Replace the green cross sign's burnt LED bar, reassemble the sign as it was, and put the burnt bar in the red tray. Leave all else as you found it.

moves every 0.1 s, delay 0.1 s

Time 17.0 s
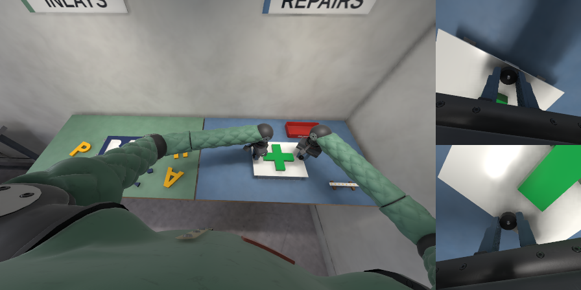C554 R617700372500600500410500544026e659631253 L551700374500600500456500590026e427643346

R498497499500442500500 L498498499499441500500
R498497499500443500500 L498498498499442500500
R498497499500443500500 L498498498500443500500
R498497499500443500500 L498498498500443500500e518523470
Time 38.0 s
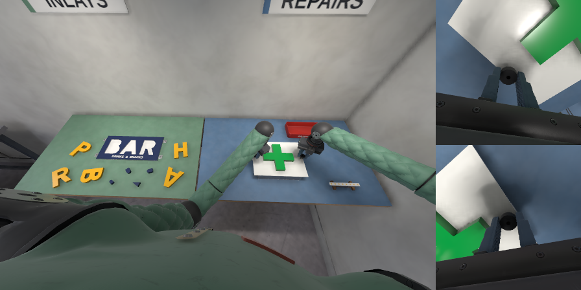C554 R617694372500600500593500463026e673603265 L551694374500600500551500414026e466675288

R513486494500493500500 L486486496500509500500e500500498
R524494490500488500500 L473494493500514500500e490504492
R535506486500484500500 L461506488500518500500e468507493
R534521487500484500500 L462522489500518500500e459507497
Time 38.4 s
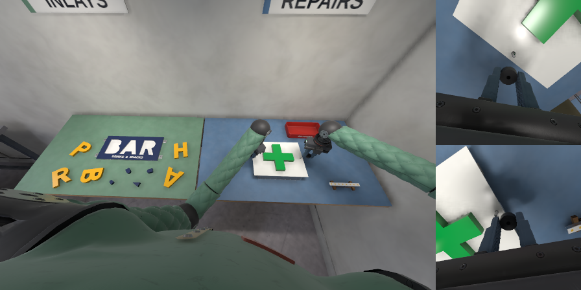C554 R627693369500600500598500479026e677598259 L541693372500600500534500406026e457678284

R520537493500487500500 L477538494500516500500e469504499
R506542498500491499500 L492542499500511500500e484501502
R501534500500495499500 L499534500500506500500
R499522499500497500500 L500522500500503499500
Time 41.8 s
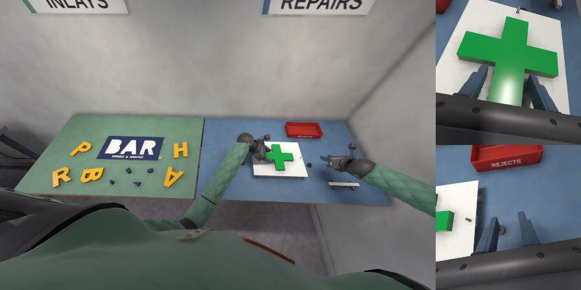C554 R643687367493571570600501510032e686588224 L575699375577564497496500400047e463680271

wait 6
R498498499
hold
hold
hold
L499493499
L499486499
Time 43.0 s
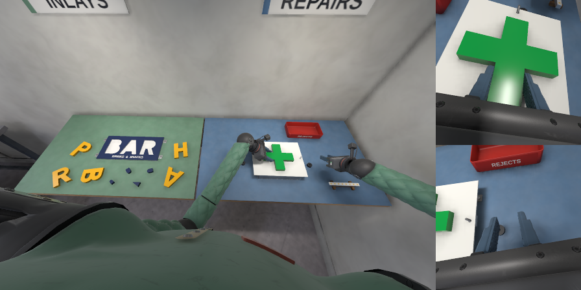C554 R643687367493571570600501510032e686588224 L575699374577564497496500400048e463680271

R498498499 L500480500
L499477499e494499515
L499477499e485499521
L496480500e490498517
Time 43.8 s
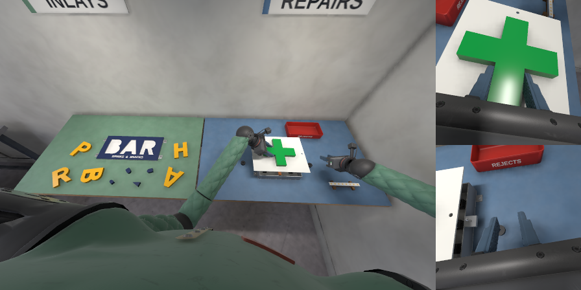C554 R642687367493571570600501510032e686588224 L569685374576565497496500400048e454680276

L453496501
L451497501
L448498502
L449498502
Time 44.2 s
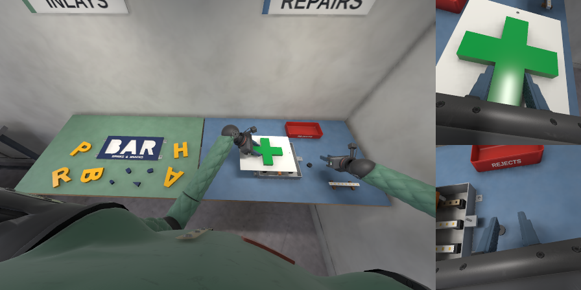C554 R642687367493571570600501510032e686588224 L549684375576565497496500400048e440682273

L446499502e466500497
L445498502e465499497
L445498501
L444498501
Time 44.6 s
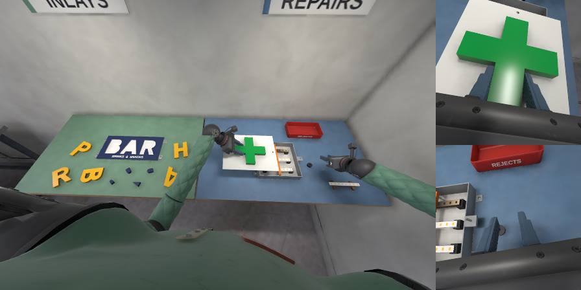C554 R643687367493571570600501510032e686588224 L526684376576565497496500400048e424682269

L443499502
L444499502
L449498501
L453499501
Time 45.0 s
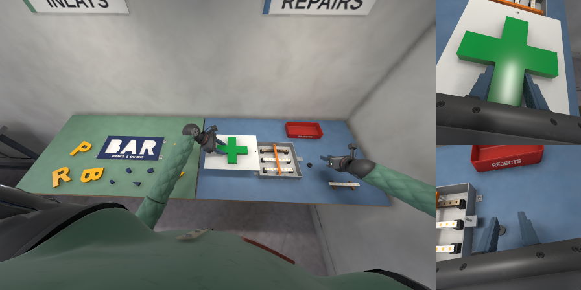C554 R643687367493571570600501510032e687588224 L502684377576565497496500400048e409680266

L464499501
L475498500
L487498500
L496498499
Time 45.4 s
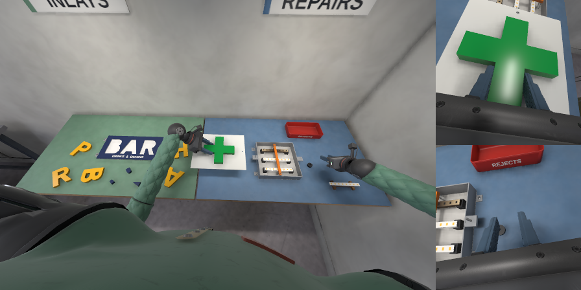C554 R643687367493571570600501510032e687588224 L489684378576565497496500400048e403678264

hold
hold
R486499501501501500500
R471500504502502500500
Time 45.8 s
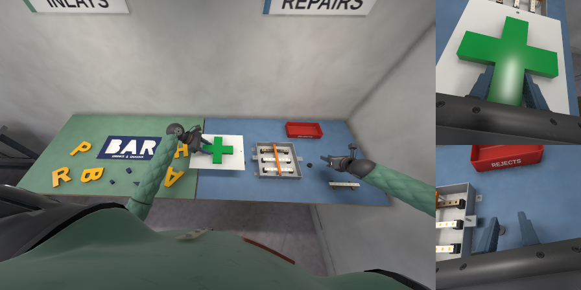C554 R643687367493571570600501510032e686589224 L488684378576565497496500400048e403678264

R455501507502503500500
R447501509502504499500
R439501510503504500500
R440502510503504500500
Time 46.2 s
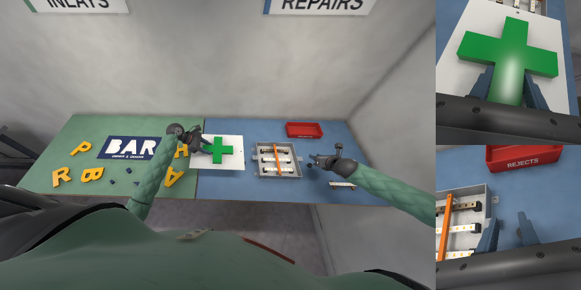C554 R623688371496569572600500505032e681605230 L488684378576565497496500400048e403678264

R439502510503504499500
R440502510503504499500
R442505509502504500500
R450511508502503500500
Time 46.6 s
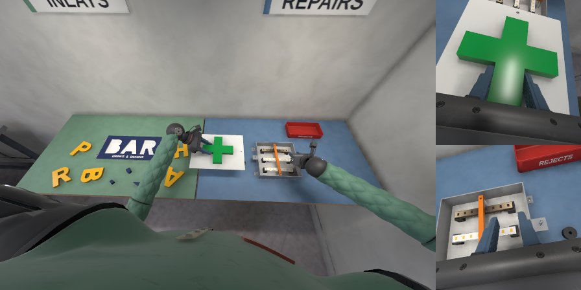C554 R597690375501566575600500499032e669624238 L489684377576565497496500400048e403678264

R467517505502502500500
R485522501
R494523499
R498519499500500500468e489512500
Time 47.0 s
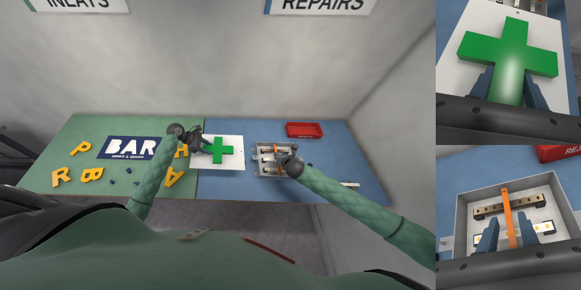C554 R586699377503564576600500496032e662634241 L489684377576565497496500400048e404678264

R499511499
hold
R499499499
hold
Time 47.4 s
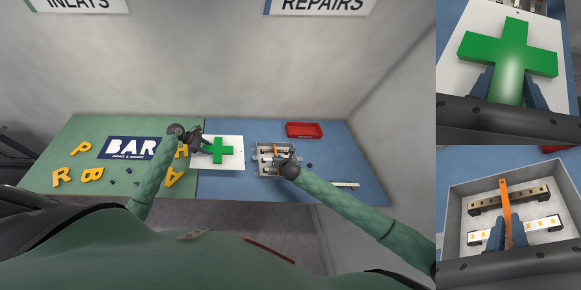C554 R586703377503564576600500496012e660636240 L489684377576565497496500400048e403678264

hold
R499494499
R499488499
R499482500
R500479500
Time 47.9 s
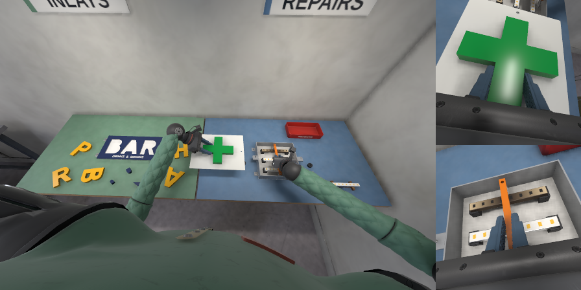C554 R586700377503565576600500496012e661634240 L489684377576565497496500400048e403678264

R504477500
R511479499
R525484500
R539491501
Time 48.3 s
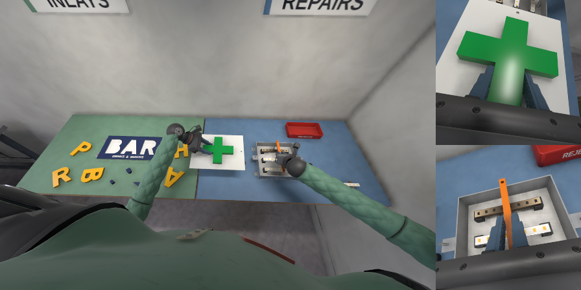C554 R589692377503565576600500496012e667628239 L489684377576565497496500400048e403678264

R547494501
R550496501
R553497502
R555498502
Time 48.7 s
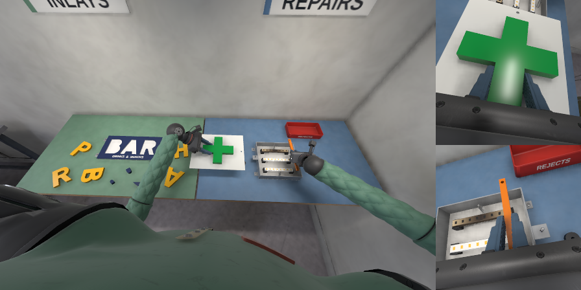C554 R611690378503565576600500496012e675615234 L489684377576565497496500400048e403678264

R554499501
R555500501
R549504501
R545508501
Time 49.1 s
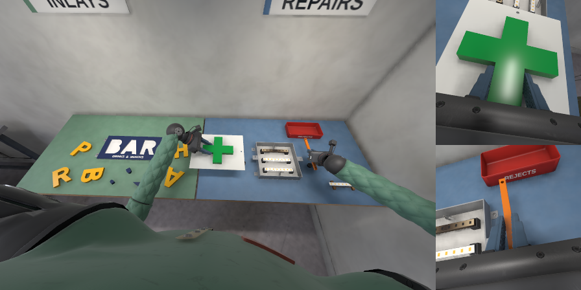C554 R635691380503564576600500496012e680605231 L489684377576565497496500400048e403678264

R535515500e500501501
R525521500
R512525500
R503527499
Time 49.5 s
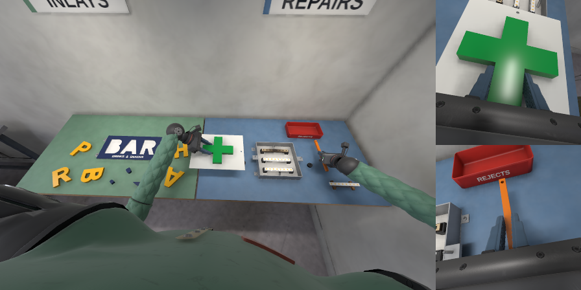C554 R649699380503564576600500496012e680606231 L488684377576565497496500400048e403678264

R499525498
R498520499
R499512499
R499505499500500500518
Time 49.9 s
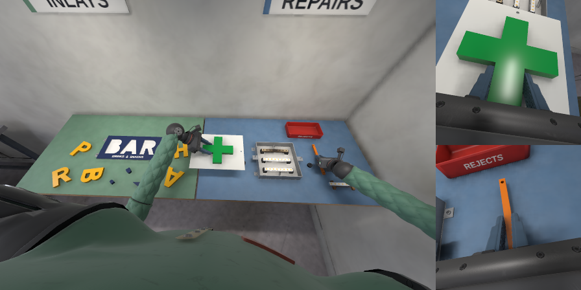C554 R649710380503564576600500496012e677612231 L488684377576565497496500400048e403678264

R499500499
hold
hold
hold
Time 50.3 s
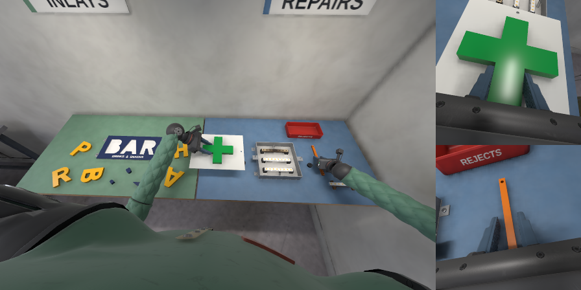C554 R649711380503565576600500496030e676613232 L488684377576565497496500400048e403678264

hold
R498486499499502501500
R498473499498503501500
R496465499497504502500
R491465500496507504500
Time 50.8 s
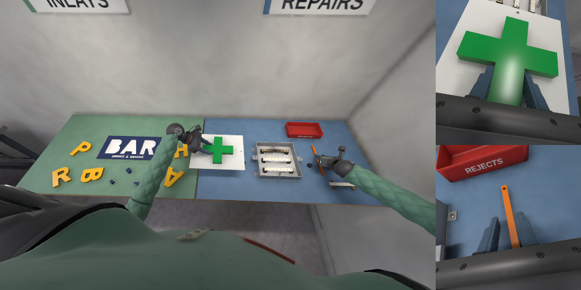C554 R649702380504567574600502492030e679607232 L488684377576565497496500400048e403678264

R478470503492513508500
R465478505489519510500e492512522
R455486507488524511500
R450491507487528511500
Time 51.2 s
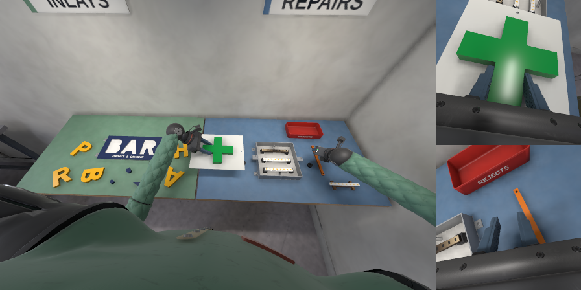C554 R635692382513578561592513464030e677610239 L488684378576565497496500400048e403678264

R447494508487531509500
R445496508488533507500
R443497508489534505500
R442497508491535503500
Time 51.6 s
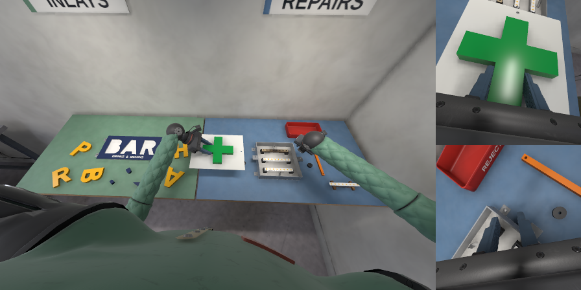C554 R612691386527589536563512423030e662627258 L489684377576565497496500400048e403678263

R442499508492536500500
R446502507493534497500
R452507506495531496500
R459513505496527495500
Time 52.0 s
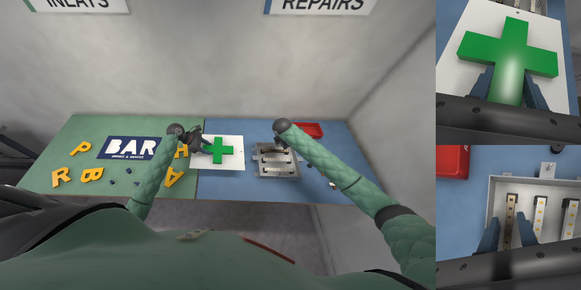C554 R589692389540591509516503401030e637643279 L489684377576565497496500400048e404678263

R474520502498518496500
R486526500499511497500
R498527499500505498500
R500523499500502499500 L501498499500500499500
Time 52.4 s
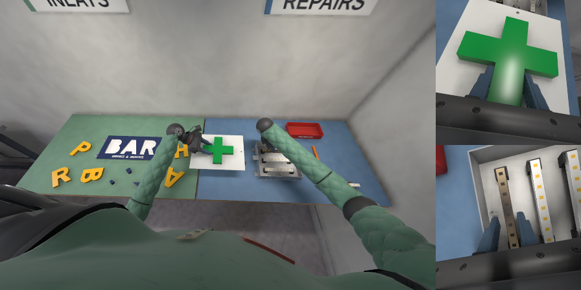C554 R582703389545589498497500400030e625650284 L489684377576565497496500400048e404678263

R501513499500501500500
R500506499500500500479
hold
hold
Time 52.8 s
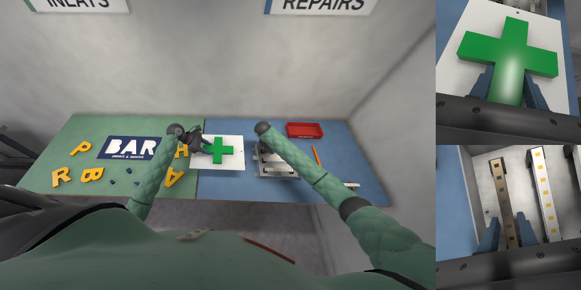C554 R582707390546589498496500400028e624650284 L489684377577564497496500400048e404678263

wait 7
R502498498
hold
hold
R502495498
R502491498
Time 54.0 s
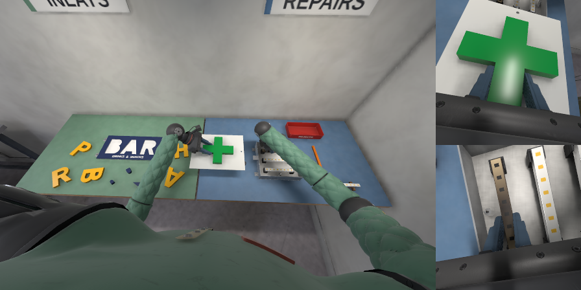C554 R582707389546589498496500400017e624650283 L489684377577564497496500400048e404678263

R502482498
R502476499 L500497498
R506474502
R511474507
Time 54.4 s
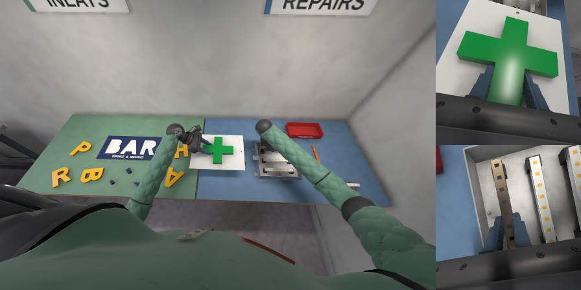C554 R583700390546589498497500400017e626648285 L489684377577564497496500400048e404678263

R521479514
R530487519
R537491524
R541494526
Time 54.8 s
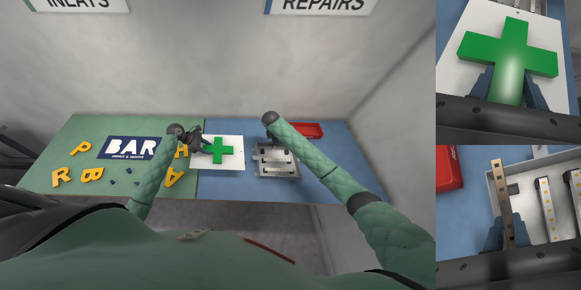C554 R593693397546589498496499400017e631643288 L489684377577564497496500400048e404678263

R543497527
R544499527501501500500
R546499529
R547499530
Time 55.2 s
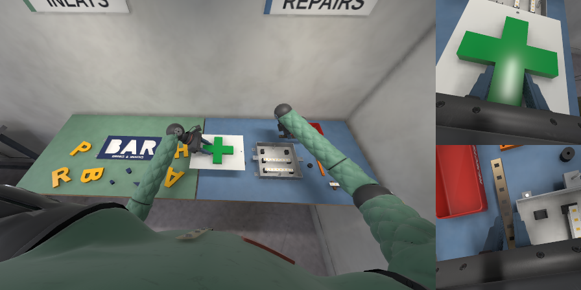C554 R612692409545589497495499400017e634636293 L489684377576564497496500400048e403678263

R547500531
R547500531
R544500529
R539499525
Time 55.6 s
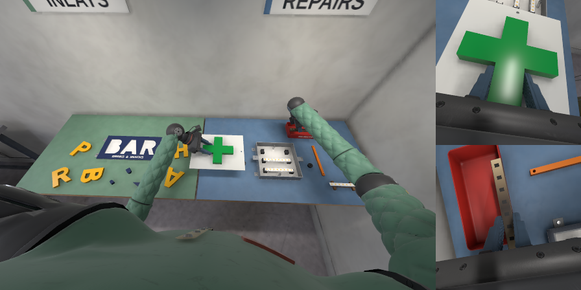C554 R630693421545589497495499400017e634631299 L489684377576564497496500400048e403678262

R528499518
R520498512
R509498506
hold
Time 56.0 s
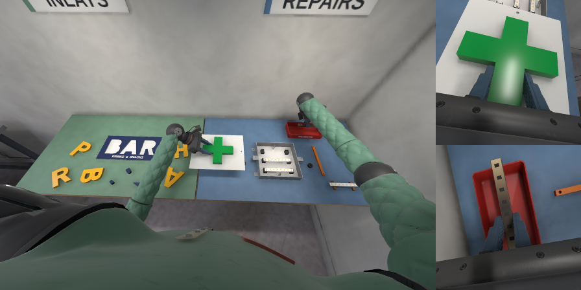C554 R645694430545589498495500400017e632625306 L489684376576564497496500400048e403678262

hold
hold
hold
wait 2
R498498499
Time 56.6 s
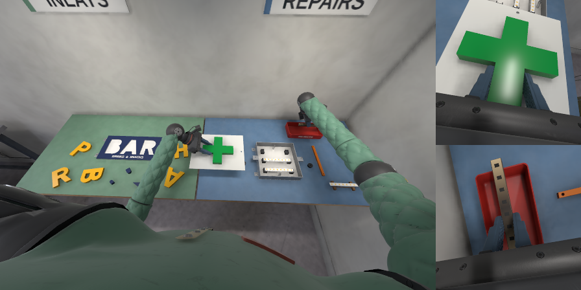C554 R645694431546589498495500400017e632625306 L489684376576564497496500400048e403678262

hold
hold
hold
R492502499499500499500
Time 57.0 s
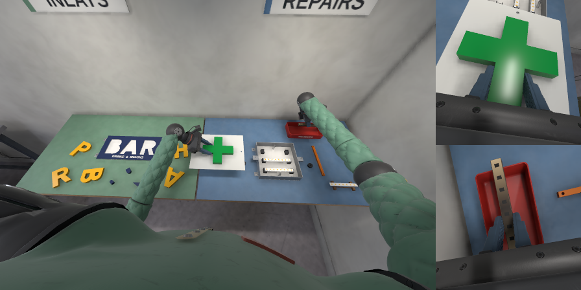C554 R644694431546589498495500400017e632626306 L489684376576564497496500400048e403678262

R485506499499501499500
R488513499
R496519499
R498522499
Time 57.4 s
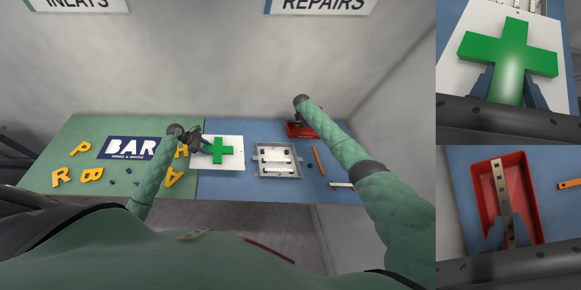C554 R640700431546589496494499400017e628628308 L489684376576564497496500400048e403678262

R499521499
R500519499
R500516499
R500510499
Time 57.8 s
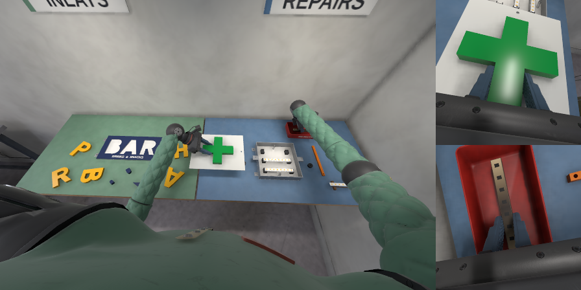C554 R640709431546589496494499400017e623630309 L489684376576564497496500400048e403678262

R499503498500500500515
hold
hold
R500499499
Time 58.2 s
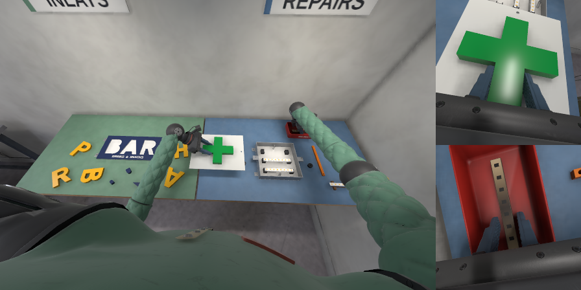C554 R640711431546589496494499400032e623630310 L489684376576564497496500400048e403678262

hold
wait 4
R500497498
hold
hold
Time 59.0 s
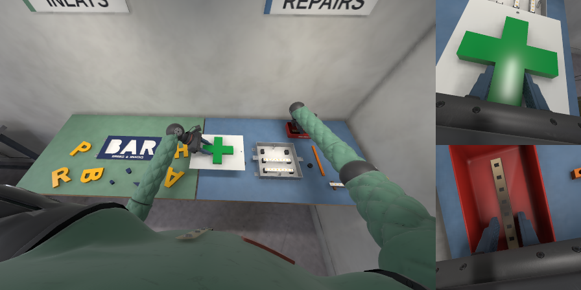C554 R640711431546589496494499400032e623630309 L489684376576564497496500400048e403678262

hold
R500485499
R500471498
R502464491
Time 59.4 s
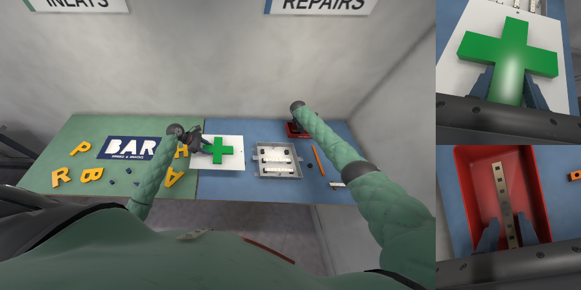C554 R641705430546589496494499400032e626629308 L489684376577564497496500400048e403678262

R504464482500500499500
R509473468
R511485456500500499504
R514493448
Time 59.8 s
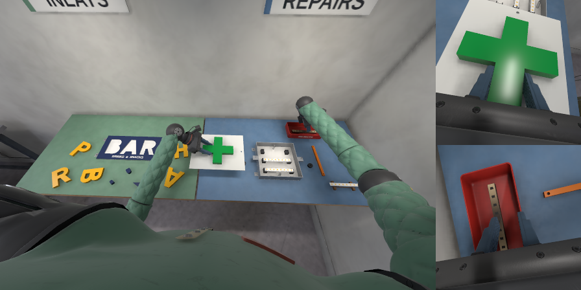C554 R644693418548588497495500400032e639630295 L489684376577564497496500400048e403678262

R514496445500500499500
R514500443
R514502440500500499500
R515503440499500498500
